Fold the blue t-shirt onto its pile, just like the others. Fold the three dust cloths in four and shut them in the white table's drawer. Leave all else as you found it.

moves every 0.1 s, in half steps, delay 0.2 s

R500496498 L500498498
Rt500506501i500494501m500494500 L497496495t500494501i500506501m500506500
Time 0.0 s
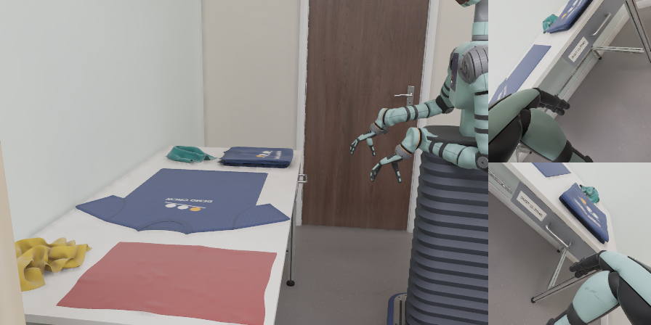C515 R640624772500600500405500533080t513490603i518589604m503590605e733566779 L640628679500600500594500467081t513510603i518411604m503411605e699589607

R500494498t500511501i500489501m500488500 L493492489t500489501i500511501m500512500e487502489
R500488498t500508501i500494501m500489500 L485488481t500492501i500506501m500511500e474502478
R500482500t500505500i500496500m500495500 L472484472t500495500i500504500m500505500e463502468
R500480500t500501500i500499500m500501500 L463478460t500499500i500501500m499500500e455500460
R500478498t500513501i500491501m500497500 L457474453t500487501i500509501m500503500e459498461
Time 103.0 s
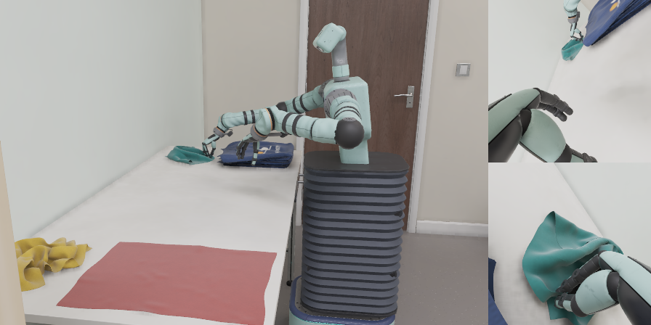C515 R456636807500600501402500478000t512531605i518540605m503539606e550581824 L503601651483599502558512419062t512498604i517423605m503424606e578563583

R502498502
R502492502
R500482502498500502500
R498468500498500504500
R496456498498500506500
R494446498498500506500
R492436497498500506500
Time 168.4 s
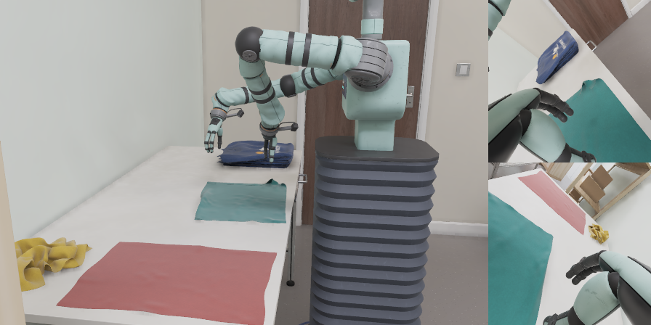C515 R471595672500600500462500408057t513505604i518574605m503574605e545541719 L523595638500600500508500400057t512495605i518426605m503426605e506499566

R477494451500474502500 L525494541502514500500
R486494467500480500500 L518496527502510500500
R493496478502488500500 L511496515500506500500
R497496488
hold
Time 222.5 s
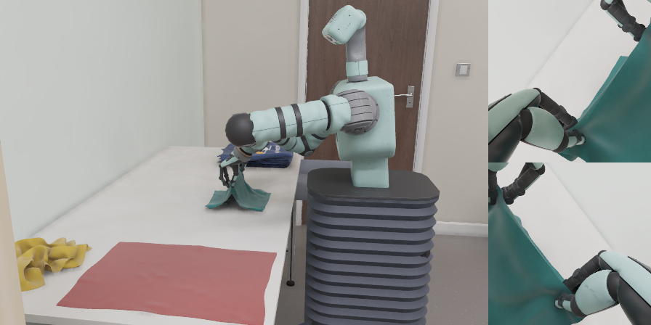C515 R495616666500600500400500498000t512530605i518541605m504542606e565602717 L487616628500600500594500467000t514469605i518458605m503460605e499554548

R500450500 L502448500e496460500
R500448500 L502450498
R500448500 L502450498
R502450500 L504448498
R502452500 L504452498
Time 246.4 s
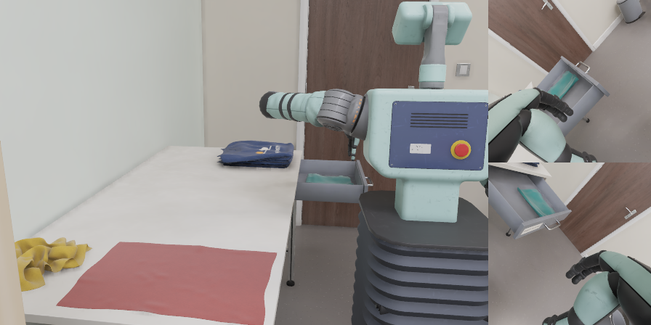C515 R671601656500600500507500600059t513503604i517575606m504576606e701609590 L601601666500600500482500402059t513497605i517425606m503425605e522548630

B496512536
B495514542
B494516548
B493518553
B492520558
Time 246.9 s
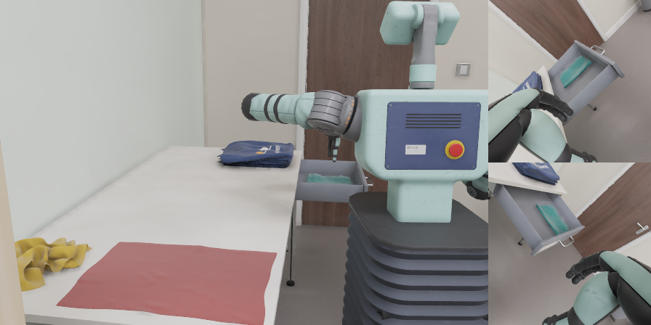C515 R653601658500600500496500600059t513503604i517575606m504576606e688609598 L583601661500600500493500400059t513497605i517425606m503425605e506548615

B492521563
B491522567
B490524570
B490525574
B490525577
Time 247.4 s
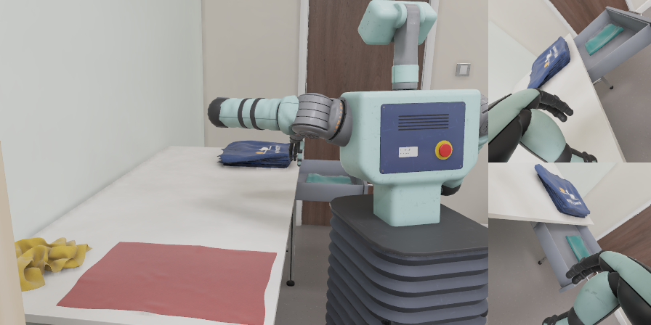C515 R612601659500600500472500596059t513503604i517575606m504576606e663609608 L543601644500600500518500402059t513497605i517425606m503425605e482548583

B489526579
B489527580
B489527581
B488528582
B488528583
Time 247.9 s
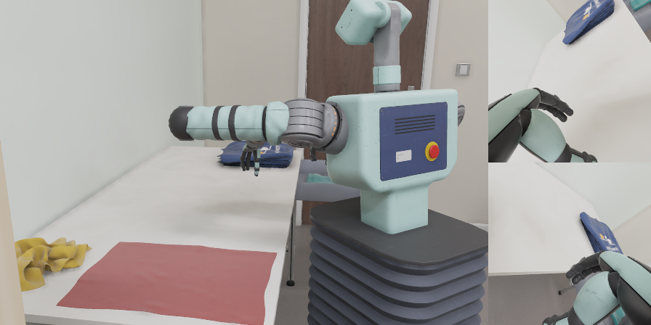C515 R564601646500600500444500583059t513503604i517575606m504576606e627609612 L502601611500600500546500411059t513497605i517425606m503425605e462548535

B489527582
B489527581
B489527580
B489526578
B490525575
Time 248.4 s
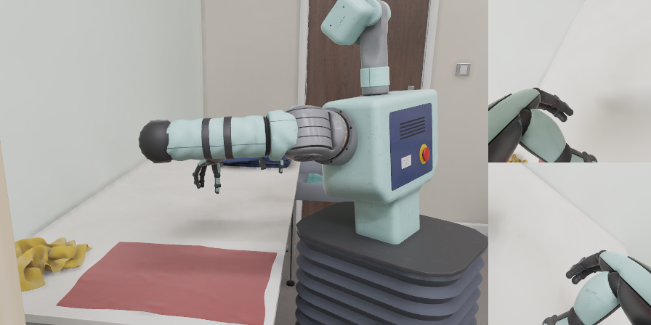C515 R519601616500600500421500561059t513503604i517575606m504576606e590609605 L472601564500600501572500430059t513497605i517425606m503425605e457548479

B490523571
B491522568
B491522564
B492520560
B493518555
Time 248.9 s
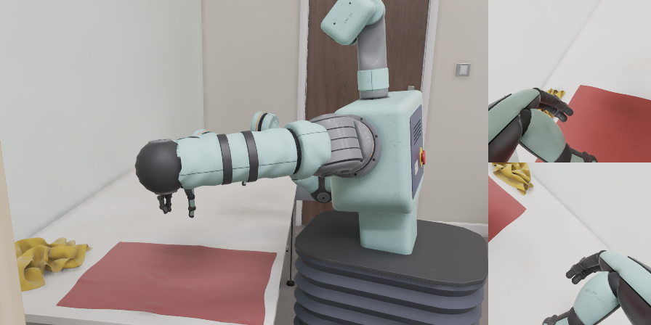C515 R489601579500600500407500537059t513503604i517575606m504576606e560609589 L458601516500600501589500454059t513497605i517425606m503425605e469548431

B494517550
B494515544
B495513538
B496511532
B497509525
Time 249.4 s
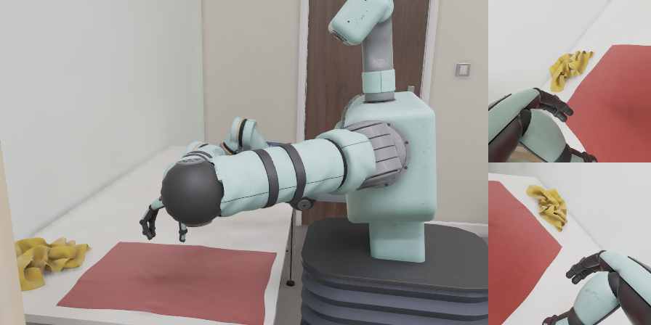C515 R474601548500600500401500517059t513503604i517575606m504576606e543609572 L458601479500600501596500473059t513497605i517425606m503425605e485548399

B498506519
B498504513
B499502506
hold
hold
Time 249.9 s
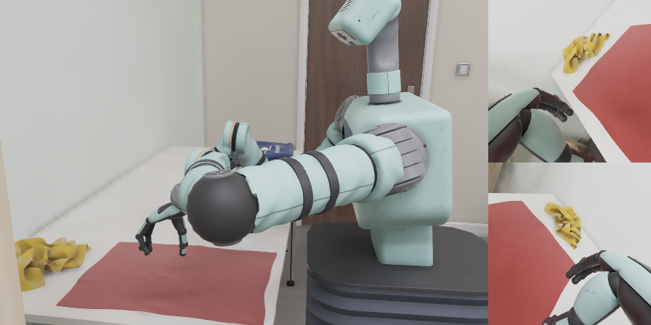C515 R470601534500600500400500508059t513503604i517575606m504576606e536609564 L460601464500600501598500482059t513497605i517425606m503425605e494548386

hold
hold
hold
R502502502 L502502502
R498510506500502500500 L498510506
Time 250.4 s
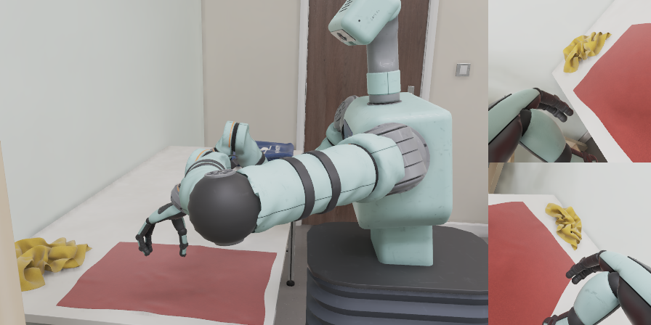C515 R470601534500600500400500507059t513503604i517575606m504576606e536609563 L460601464500600500598500482059t513497605i517425606m503425605e495548385

R494522510 L495524514
R493534514500504500500 L493536520500498500500
R491544520500506500500 L491544522
R489550520500506500500 L489548524
R487552521500506502500 L487552525500498500500
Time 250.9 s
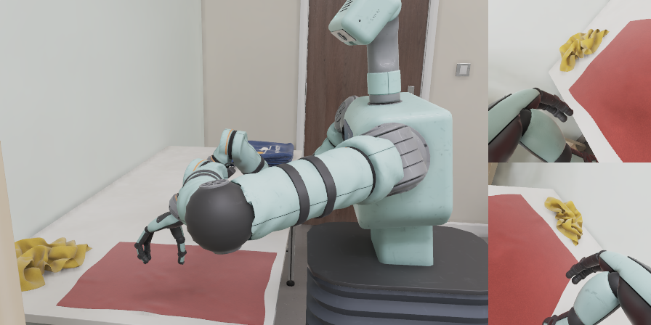C515 R468607536500600500401500510059t513503604i517575606m504576606e538609567 L458608467500600500598500483059t513497605i517425606m503425605e493552388

R489554520500506502500 L489552524
R491554518 L491554520
R493554514500504500500 L493554516
R496550508 L496550510
R500542502 L500542502
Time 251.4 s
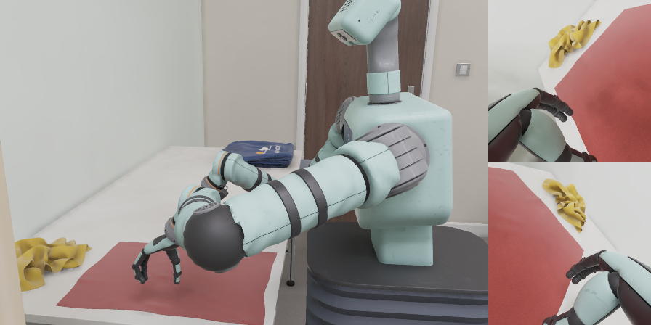C515 R465623542500600501401500515059t513503604i517575606m504576606e545610573 L454623473501600500599499484059t513497605i517425606m503425605e491563396

R502528500 L502530500
R504516500 L502518500e500508506
R504512500 L502512498
R502508500 L502506500
R500508500 L502508500
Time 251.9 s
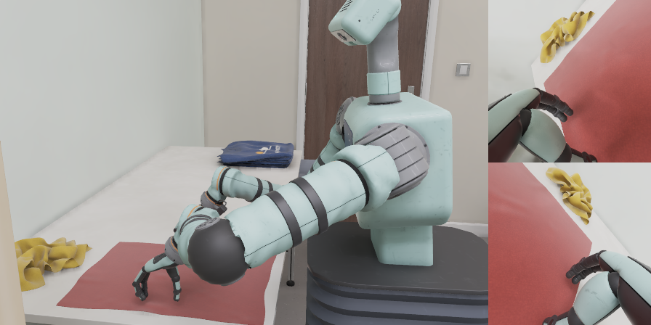C515 R464633542500600501401500516059t513503604i517575606m504576606e548611575 L454633474500600500599500484059t513497605i517425606m503425605e492570399

R500510498 L502510500
R502508498 L502508500
R502506500 L502506500
hold
hold
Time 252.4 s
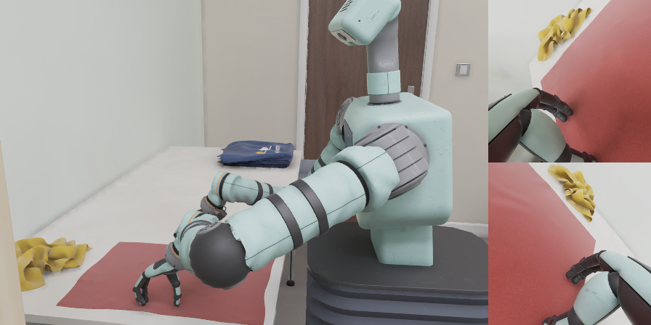C515 R464636542500600500401500516059t513503604i517575606m504576606e549611575 L454636474500600500599500484059t513497605i517425606m503425605e493572399

R502500500
Rm499499500
Rt500504500i500498500m499497500 Lt500498500i501501500m500503501
Rt500506500i500496500m500495500 L502500500500498500500t500495500i501503500m500505501
Rt500506500i500496500m500495500 Lm500505500
Rt500506500i500496500m500495500 Lt500496500i500503500m500505500
Rt500505500i500496500m500495500 Lt500496500i500503500m500505500
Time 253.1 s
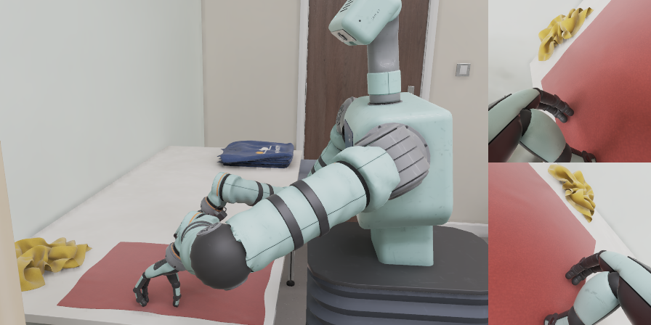C515 R464636542500600501401500516052t513507604i517572605m503573605e550611575 L454636474500600500599500484055t513494605i518427606m503427605e493572400

Rt500504500i500495500m500495500 Lt500496500i500503500m500505500
Rt500504500i500495500m500495500 Lt500496500i500504500m500505500
Rt500504500i500495500m500495500 Lt500496500i500504500m500505500
Ri500495500m500495500 Lt500496500i500504500m500505500
Rt500504500i500495500m500495500 Lt500496500i500505500m500505500
